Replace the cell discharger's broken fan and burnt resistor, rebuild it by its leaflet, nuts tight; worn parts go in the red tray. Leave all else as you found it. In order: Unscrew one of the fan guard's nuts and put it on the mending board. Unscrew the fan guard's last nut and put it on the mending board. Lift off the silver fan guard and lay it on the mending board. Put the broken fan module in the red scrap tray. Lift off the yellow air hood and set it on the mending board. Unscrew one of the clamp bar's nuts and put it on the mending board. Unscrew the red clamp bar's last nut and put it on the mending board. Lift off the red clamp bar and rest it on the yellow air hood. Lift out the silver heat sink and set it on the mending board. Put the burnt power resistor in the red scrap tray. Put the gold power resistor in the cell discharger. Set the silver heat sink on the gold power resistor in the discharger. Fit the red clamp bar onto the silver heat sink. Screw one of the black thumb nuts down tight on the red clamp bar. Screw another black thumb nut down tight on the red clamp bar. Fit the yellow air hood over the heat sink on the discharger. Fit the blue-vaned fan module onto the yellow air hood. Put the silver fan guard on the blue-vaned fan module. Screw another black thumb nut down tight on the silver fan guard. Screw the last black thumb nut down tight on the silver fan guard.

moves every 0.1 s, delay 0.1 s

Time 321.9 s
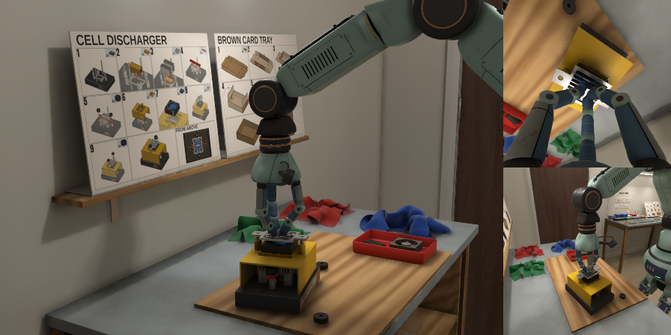C511 R511587537502600497404503529001t500488646i506505645m495504646e579487503

R500505500
R500505500
R500504500
R500502500
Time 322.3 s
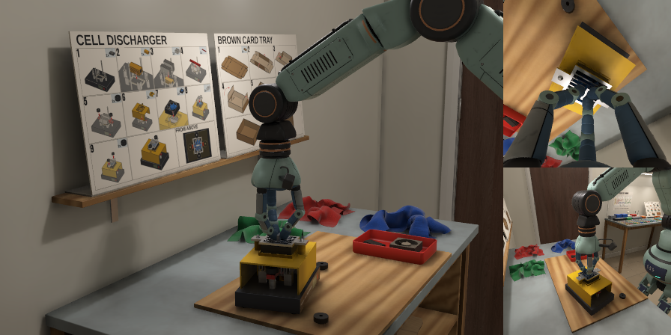C511 R511589537502600497404503529001t500488646i506504645m495504646e578487503

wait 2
Rt500511495i488492492m512492492
R500500500t500503499i497498499m503498499
Rt500498500i501501500m499501500
Rt500497500i503502500m497502500
Rt500494499i507503499m492504499
Rt500492499i508503500m491504500
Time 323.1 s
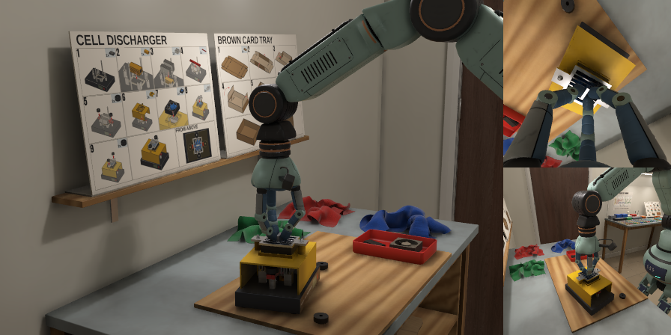C511 R511589537502600497404503529007t500485647i508506646m493506646e578487503

Rt500495500m491503501
R500498500t500500501i504502501m495502501
R501492501i502501501m496501501
R503485504500498500500t500495500i507504500m493504500
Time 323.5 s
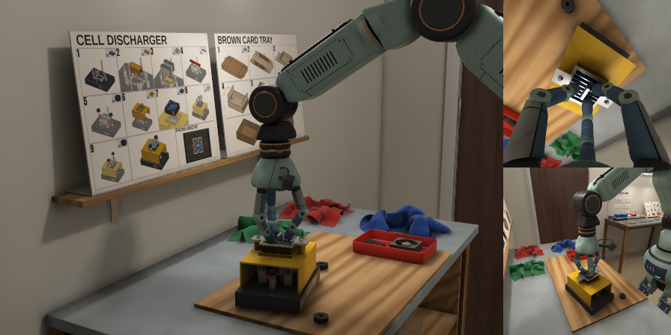C511 R511589537502600497404503529021t500480647i515509646m484509646e579487503

R509483511500490501500m494503500
R516486520500480501500i506503500
R523493530500470501500
R528503536500464501500
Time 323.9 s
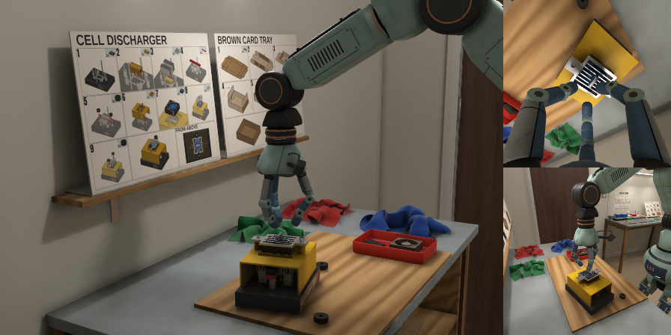C511 R515583542501600497401502514033t500475647i521512646m479512646e582484504

R529513537501461501500
R527523535501459502500
R524533531500458501500
R520538526501461501500
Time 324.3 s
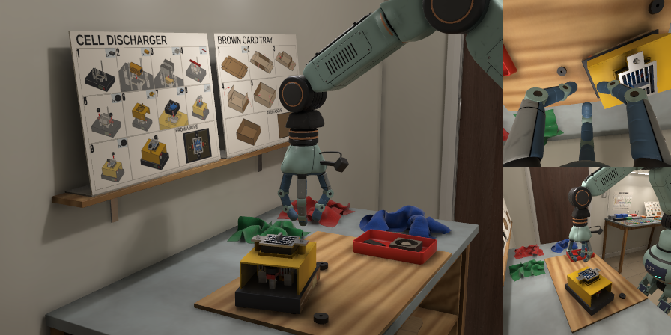C511 R527588558501600498409500458035t500474647i522513646m478513647e586485510

R517538522501464501500
R515535519501467501500
R511526514501476501500
R508517509501484500500
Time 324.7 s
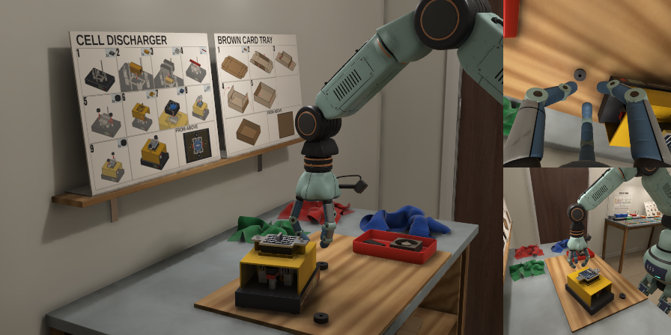C511 R535605569500600499448499414035t500474647i522513646m478513647e585492520

R504508504501492500500
hold
hold
hold
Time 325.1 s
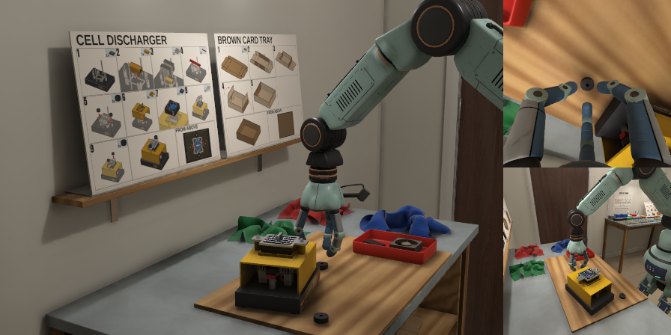C511 R537608570500600500457500410035t500474647i522513646m478513647e585493520

R500505500
R500511500
R499514500
R499513500
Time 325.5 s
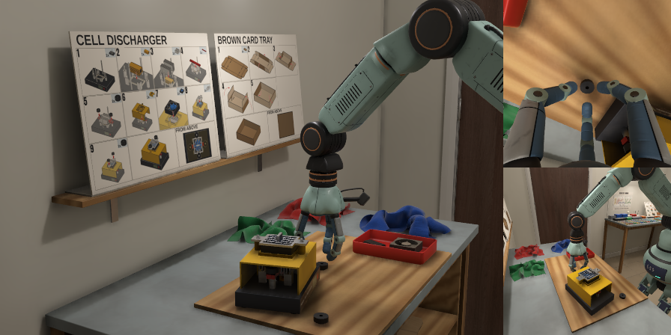C511 R537612570500600500457500410035t500474647i522513646m478513647e584494521

R500512500
R500510499t500505500i496498500m504498500
R500506500
R500503500t500505500i496498500m504498500
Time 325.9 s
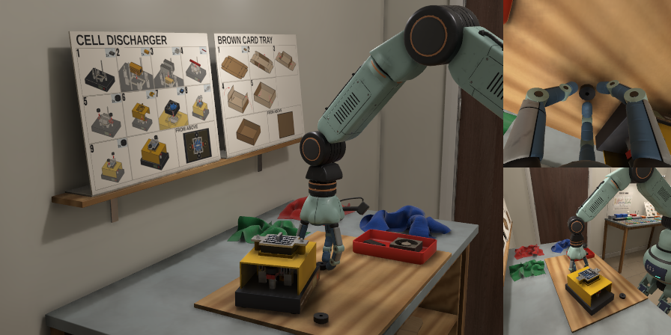C511 R537617570500600500457500410029t500478647i520512646m480511647e582497523

Rt500505500i496498500m504497500
R500501500t500501500i498499500m501499500
R500501500t500504498i495497498m505497498
Rt500509496i489494495m511494494
Rt500513494i484491491m516491491
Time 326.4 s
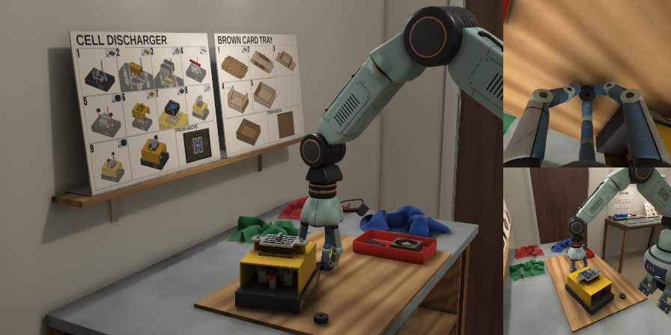C511 R537617570500600500457500410023t500481646i517510646m483510646e582497523

hold
R500499500i486491492
R500493500i487491493
R499485499500499500500
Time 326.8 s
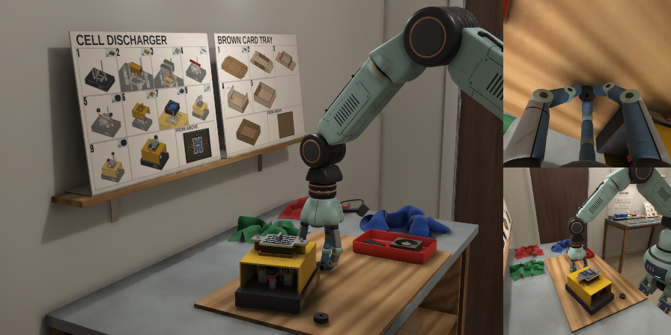C511 R537617570500600500457500410020t500482646i516510645m485509645e582497522

R495476496500493500500m514491493
R489468491500486500500
R481462484500477500500
R475458479500469500500
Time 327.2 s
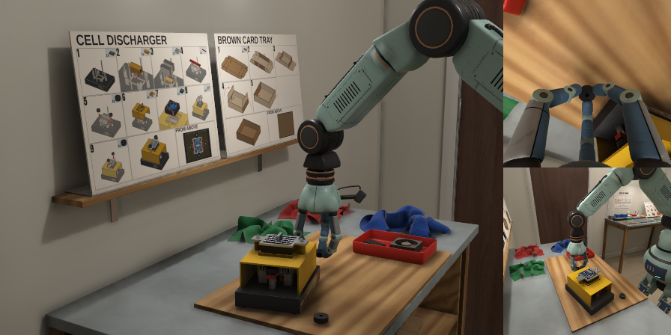C511 R533605568500600500471500404020t500482646i516509645m485509646e584491517

R472456476500465500500
R470457475499463500500
R466464472499462500500
R464473470500463500500
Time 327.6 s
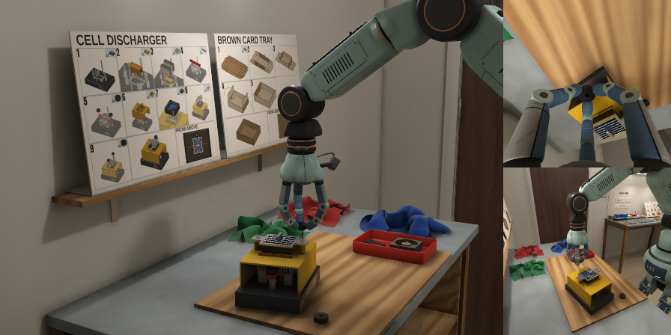C511 R523589558500600500516500401020t500482646i516509645m485509646e584487511

R462484468500465500500
R464494469499469500500m513490492
R471499475499476500500
R481500484499485501500
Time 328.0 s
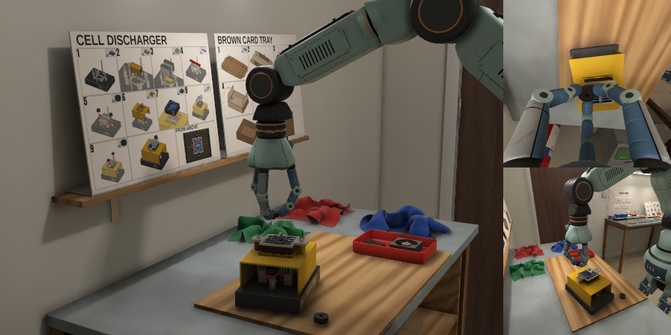C511 R507581545501600500564500423020t500482646i516509645m485509646e578489505

R490500492500492501500
hold
hold
hold
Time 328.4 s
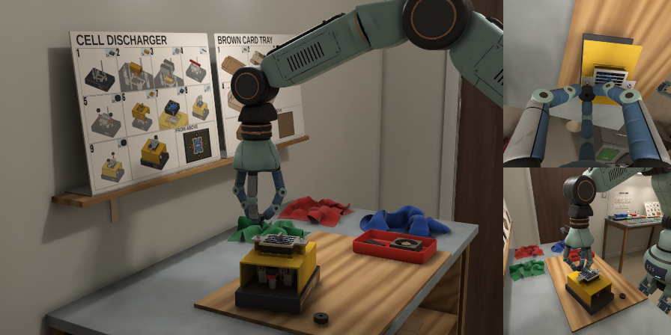C511 R502581541500600500574500433020t500482646i516509645m485509646e575491503

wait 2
R500502499
R500504499
R500505499
R500505499
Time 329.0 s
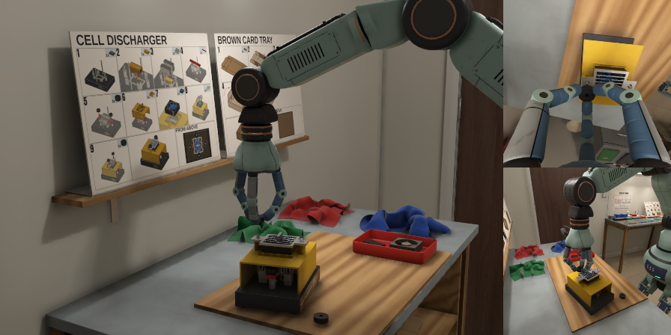C511 R501582541500600500574500433020t500482646i516509645m485509646e575491503

R500505499
R500505499
R500505499
R500505500
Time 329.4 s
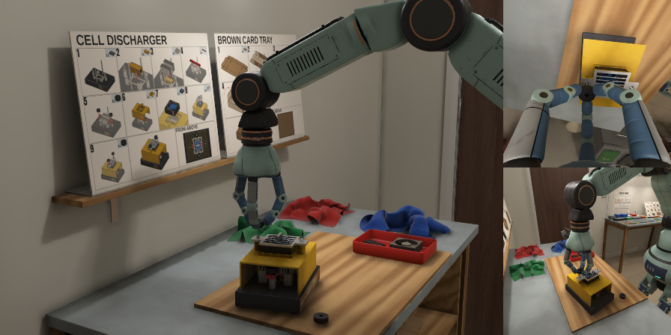C511 R501584540500600500574500433020t500482646i516509645m485509646e574491503

R500505500
R500505500
R500505500i487491493m512490493
R500505500
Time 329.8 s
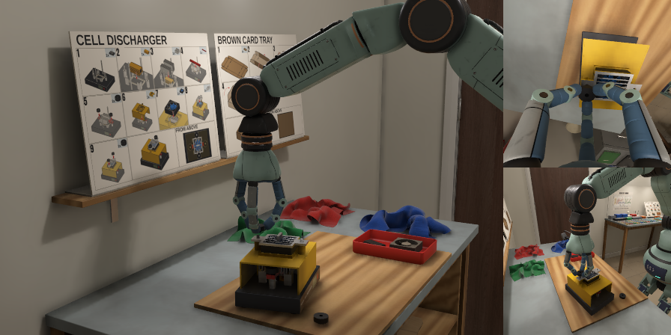C511 R501586540500600500574500433020t500482646i516509645m485509646e574492504

R500505500
R500505500
hold
hold
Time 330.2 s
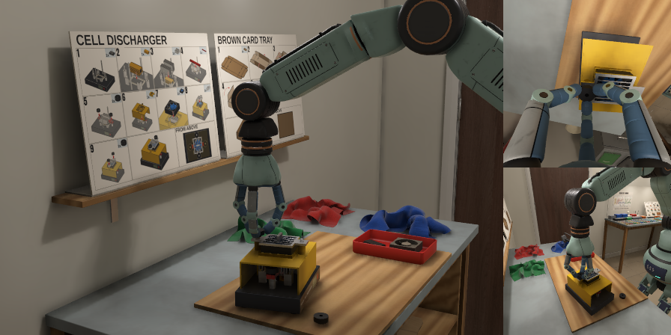C511 R502588540500600500574500433020t500482646i516509645m484509646e574492504

R500500500
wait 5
R499501500500525500500t500514493i487489492m514490492
R499501500500550500500i486489491m515489491
R499500500500558500500i485489491
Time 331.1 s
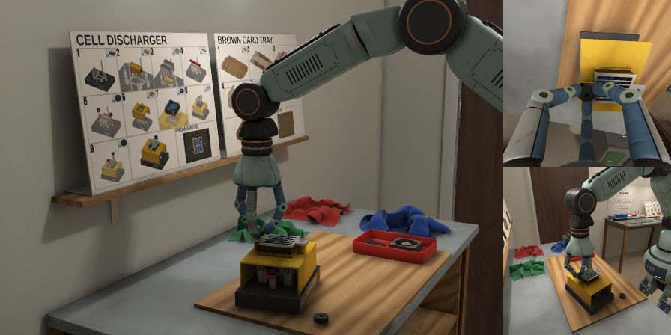C511 R501588540500600500555500416020t500482646i516509646m485509646e574492504

R499500500500558499500t500514493m514488491
R499500500500559499500
R499501500500560500500
R500501500500559500500
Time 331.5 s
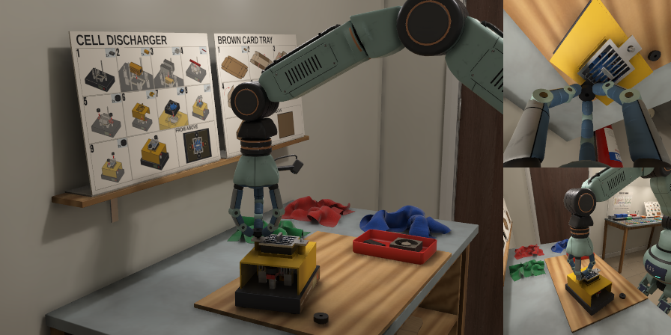C511 R501588540500600500470500405020t500482646i517508645m485509645e573493504

R500500500500559500500
R500500500500560500500
R500500500500560500500i484491491m513488491
R500500500500559500500
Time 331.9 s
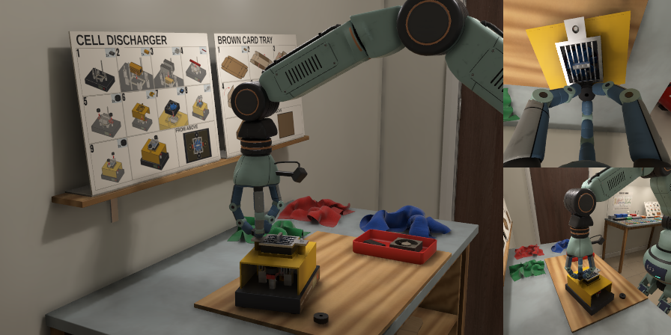C511 R501588540500600500412500453020t500481646i517508645m485509645e573493504

R500500500500559500500
R500500500500560500500
R500501500500560500500
R500500500500560500500
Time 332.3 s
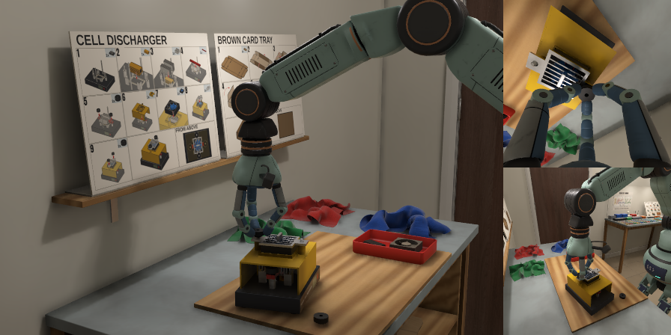C511 R501588540500600500408500538020t500482646i516509645m485508646e573493504

R500500500500560500500
R500500500500559500500
R500500500500560500500
R500500500500560500500
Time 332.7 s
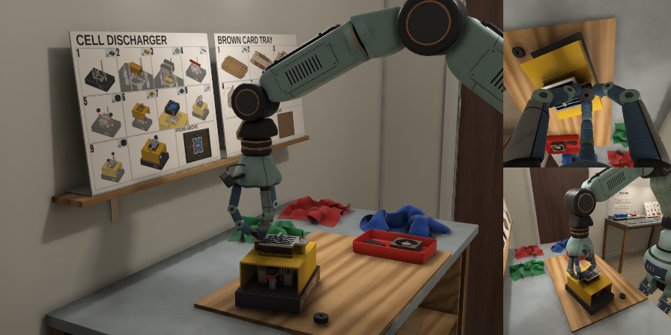C511 R501588540500600500482500598020t500482646i516509645m484508646e573493504

R500500500500561500500
R500500500500560500500
R500500499500559499500
R500500499500559499500
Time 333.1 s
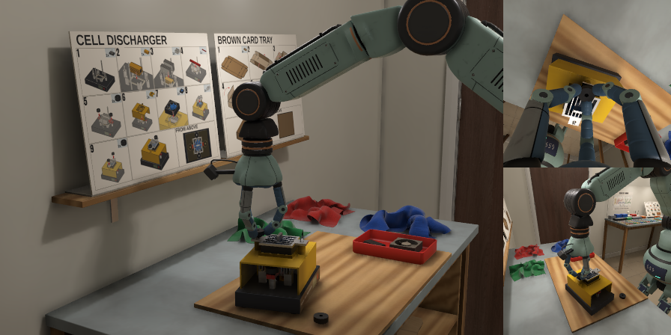C511 R502588540500600500566500575020t500482646i516509645m484508646e573493504

R500501499501559500500t500512495i489492494m510491494
R500500499501559500500t500504498i496497498m504497498
R500500499500556499500t500499500i501500500m499500500
R499501500500536499500t500497500i502502500m497501500
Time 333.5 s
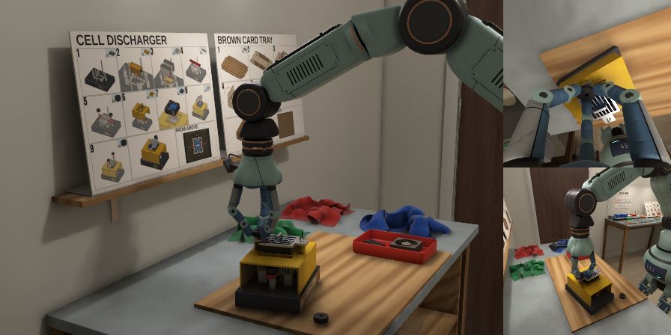C511 R502588540500600500600500497021t500481646i517509646m484509646e574493504

R499501500500508500500t500496500i503503500m496502500
R499500500500477500500i502502500m497501500
R500500501500453500500
R500500501500443500500t500498500i501501500m498501500
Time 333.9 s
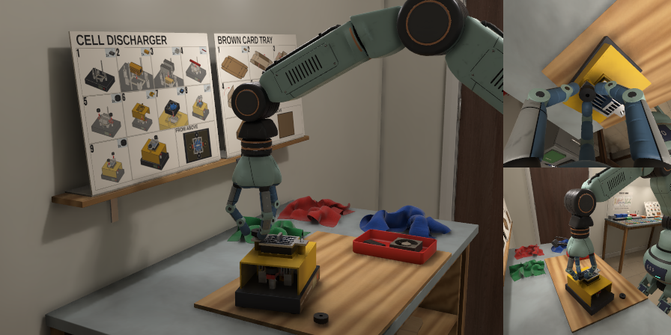C511 R501588540500600500600500501029t500477646i520511646m481511646e573493504

R500500500500441501500i502501500
R500500500499440501500m498501500
R500500500499441500500i502501501
R500500500500441500500m499501501
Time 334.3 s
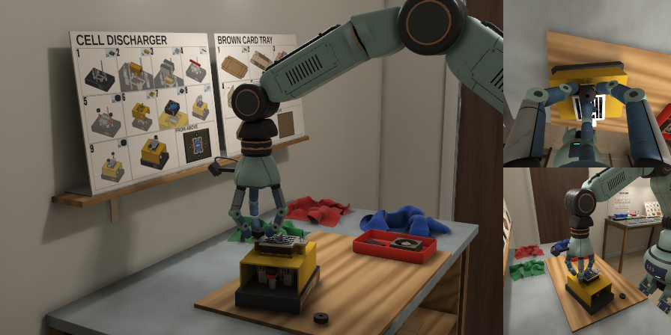C511 R501588540500600500563500578033t500475646i521512646m479512646e573493504

R500500500500441501500
R500500500500440500500t500499500
R500500500500441500500
R500500500499441500500
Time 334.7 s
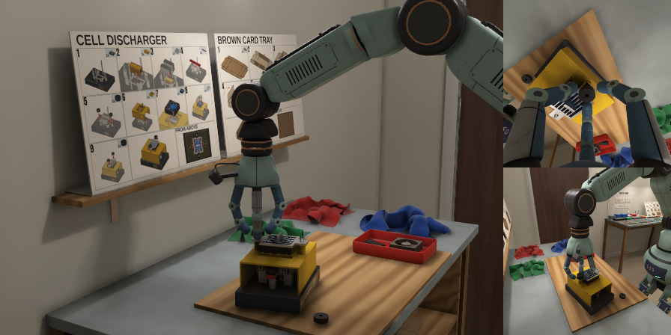C511 R501588540500600500480500598035t500475646i522513647m478513647e573493504

R500500500499440500500
R500500500500441500500
R500500500500441501500
R500500500500441501500
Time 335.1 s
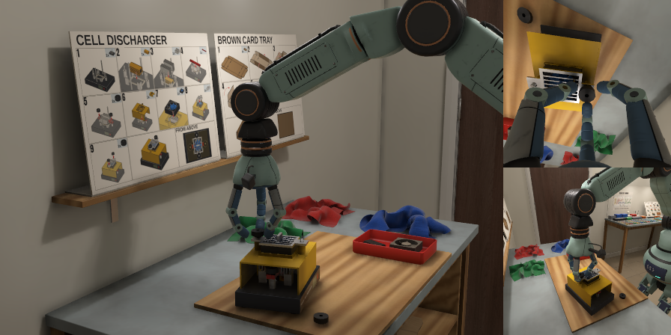C511 R501588540500600500417500555035t500474646i522513647m478513647e573493504

R500500500500441500500
R500500500500442500500
R500500500500440500500
R500500500500441500500
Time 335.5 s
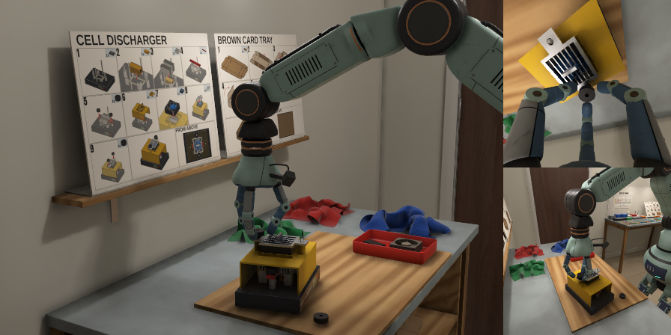C511 R501588540500600500404500471035t500474646i522513647m478513647e573493504

R500500500500440500500
R500500500500440500500
R500500500500440500500
R500500500500442500500
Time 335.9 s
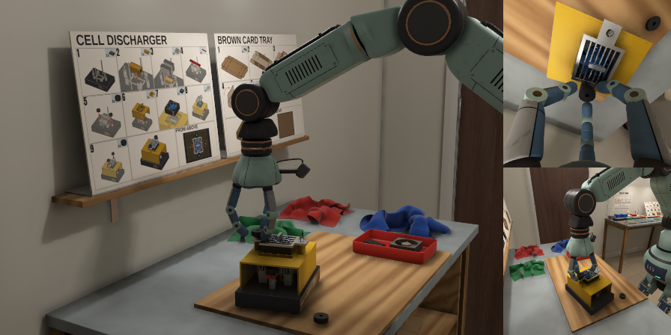C511 R501588540500600500463500407035t500474646i522513647m478513647e573493504

R500500500499442500500t500504501i495498500m505497500
R500500500499441500500
R500500500500444501500t500505500i495497500m505497500
R500500500500466501500t500506500i495497500m504497500
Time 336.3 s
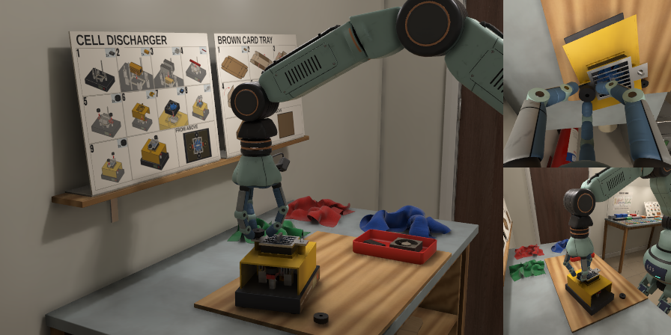C511 R501588540500600500556499417027t500478647i519511647m482511647e573493504

R500500500500488500500t500505498i495497498m505497498
Rt500508496i490493494m511494494
Rt500510495i487492492m514493492
R500500500500504500500i488492493
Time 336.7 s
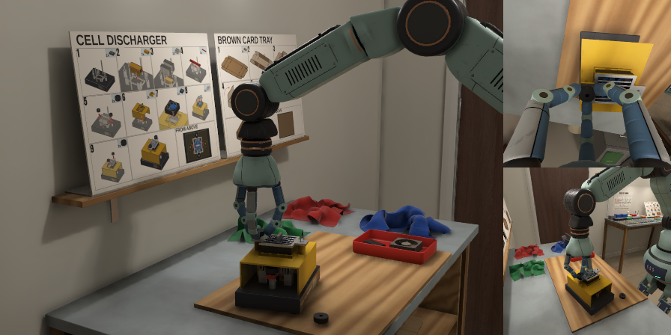C511 R501588540500600500572500431021t500481646i516510646m484509646e573493504

R500499500500525500500
R500499500500547500500m512493494
R500499500501556500500i487493493m512492493
R500499500501559500500t500511495i485492492m513490492
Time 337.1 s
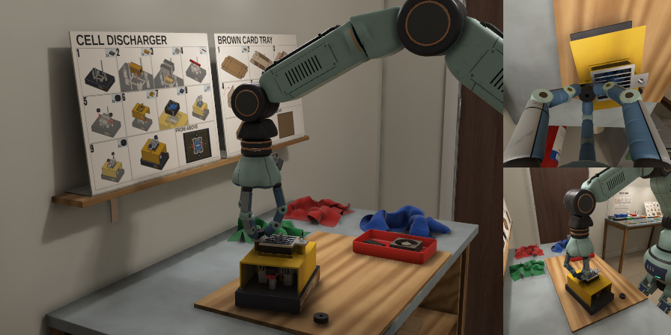C511 R501589540500600500544500410021t500482646i517509646m485510646e573493504

R500499500500560500500t500513494i483491491m515489491
R500499500500560500500i482491490m516489490
R500499500500560499500
R500499500500560499500
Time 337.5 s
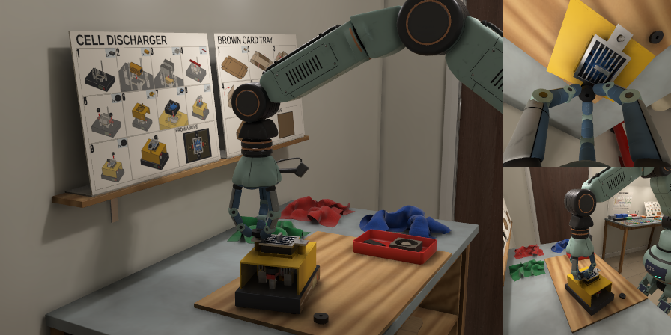C511 R501589540500600500458500409020t500482646i516509646m485509646e573493504

R500499500500560500500
R501499500500558500500
R501499500500560500500
R500499500500560500500
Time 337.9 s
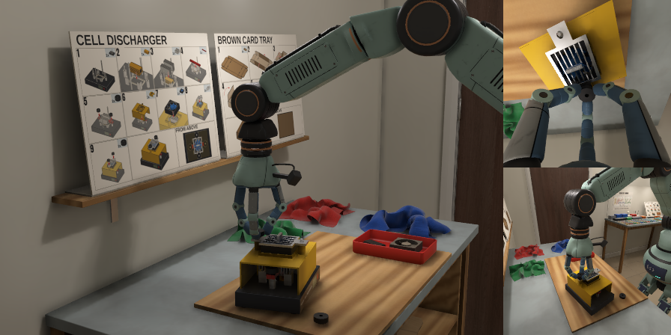C511 R501589540500600500401500486020t500482646i516510646m485509646e573493504

R500499499500559500500
R500499499500559500500
R500499499500558500500
R500499499500559500500
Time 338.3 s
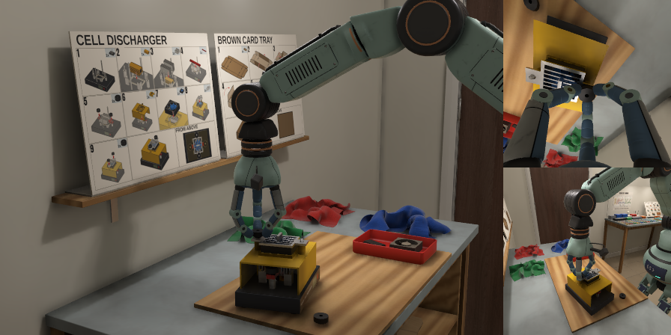C511 R501589540500600500420500560020t500482646i516510646m485509646e573493504

R500499500500559499500
R500499500500560499500t500513493m515488490
R500499499500560500500
R500499499501560500500
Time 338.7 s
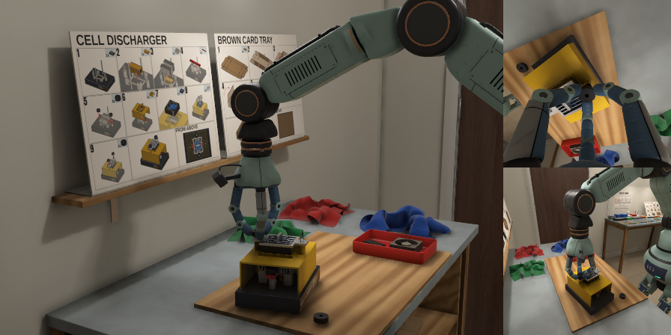C511 R501589540500600500506500600020t500482646i516510646m485509646e573493504

R500499500501560500500
R500499500500559500500
R500499500500560500500
R499499500500559500500t500510495i487492493m512491493
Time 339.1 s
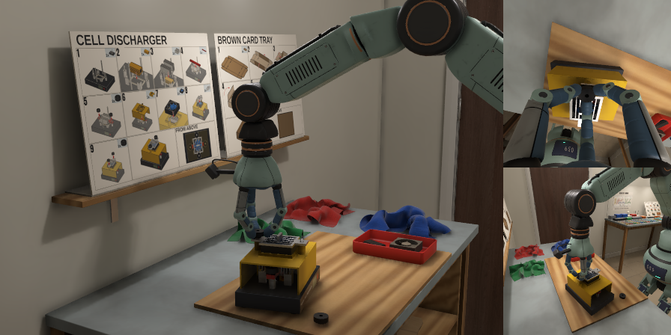C511 R502589540500600500581500559020t500482646i516510646m485509646e573493504

R499499499500560499500t500504499i496497498m504497498
R500499500500556499500t500499500i501500500m499500500
R500499500500535500500t500497500i502502500m497501500
R500500500501508500500t500496500i503502500m496502500
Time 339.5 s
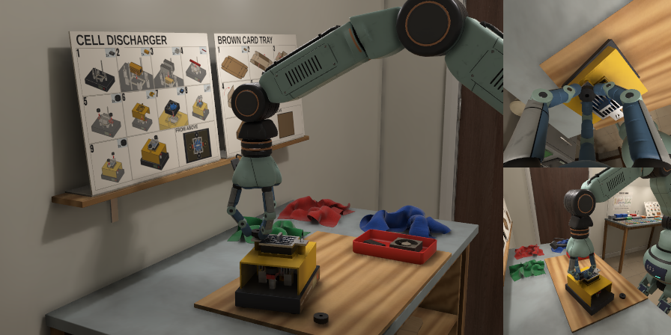C511 R501589540500600500599500487022t500481646i517510646m484510646e573493504

R500500500500477500500
R500500500500453500500i502501500m497501500
R500500500500443500500t500498500i502501500m498501500
R500500500500441500500m498501500
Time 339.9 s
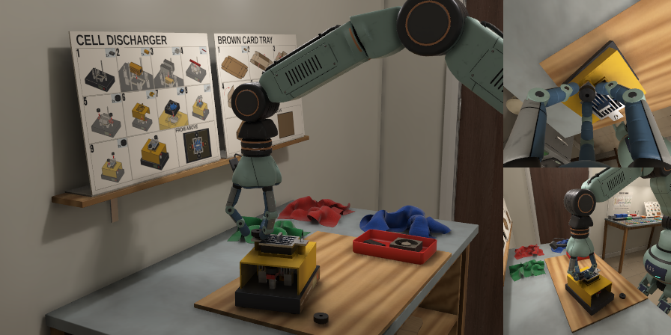C511 R501588540500600500597500523030t500477646i520512646m480511646e573493504

R500500500499441501500t500498500
R500500500499440501500i501500500
R500500500500442500500
R500500500500441500500
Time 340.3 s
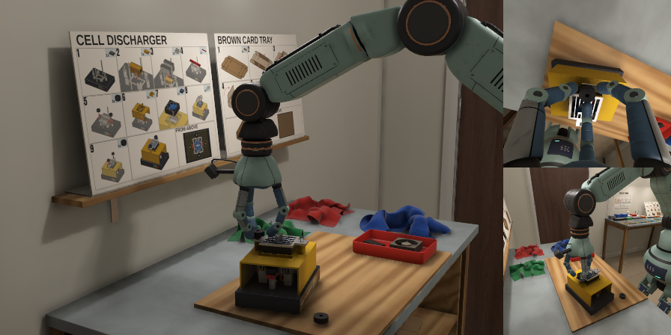C511 R501588540500600500554500584033t500475646i521513646m478512646e573493504

R500500500500441500500
R500500500500442500500
R500500500499441500500
R500500500499441500500
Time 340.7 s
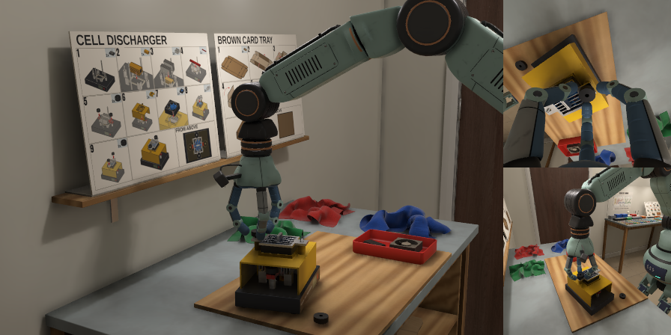C511 R501588540500600500469500595034t500475646i521512646m478512646e573493504

R500500500500442501500
R500500500500442501500
R500500500500441500500
R500500500500441500500
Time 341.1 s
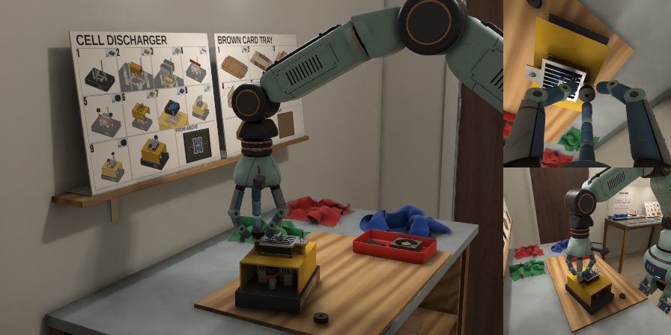C511 R501588540500600500407500536034t500475646i521512646m478512646e573493504

R500500500500440500500
R500500500500441500500
R500500500500440500500
R500500500500441500500
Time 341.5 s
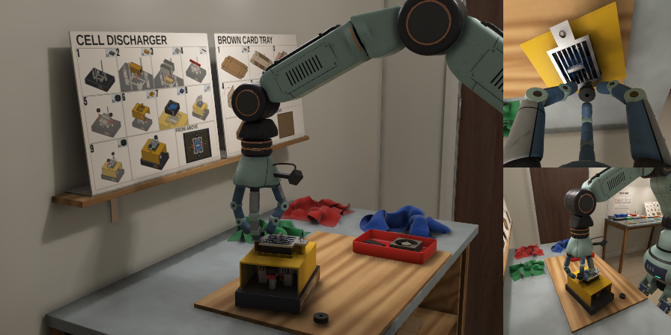C511 R501588540500600500419500442034t500475646i521512646m478512646e573493504

R500500500500440500500
R500500500500441500500
R500500500500440500500
R500500500499441500500t500504500i497498500m504498500
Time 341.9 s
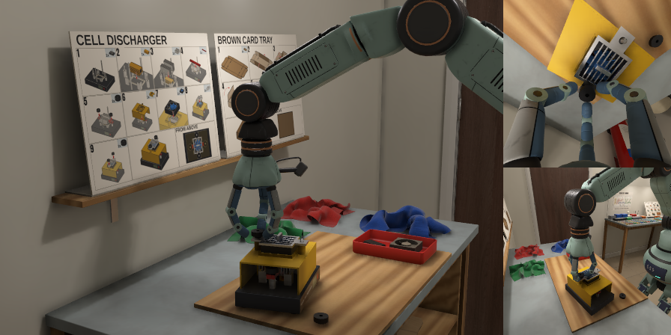C511 R501588540500600500494500400034t500475646i521512646m478512646e573493504

R500500500499441500500
R500500500500445501500i497498500
R500500500500465501500t500504500i496498500m504498500
R500500500500488500500m504498500
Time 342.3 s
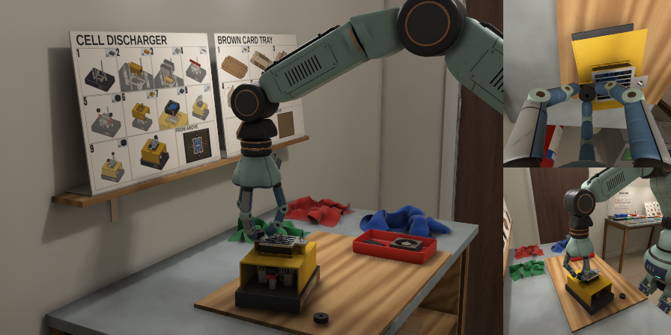C511 R501589540500600500564500423027t500479646i519511646m482511646e573493504

R500500500500498500500t500504500i496498500
Rt500503498i495497497m505497497
Rt500508496i489493494m511494494
R500501500500505500500t500512493i484490490m516491490
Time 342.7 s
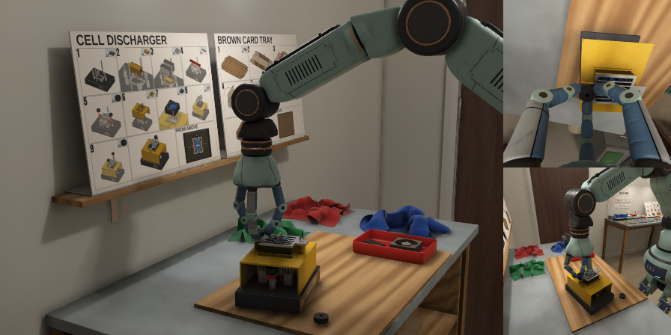C511 R501588540500600500572500431023t500480647i517510647m484509647e573493504

R500500500500525500500t500512494
R500500500500546500500m515491491
R500499500500557500500t500512495i483492491m515490491
R500499500500560499500i482493491m515489491
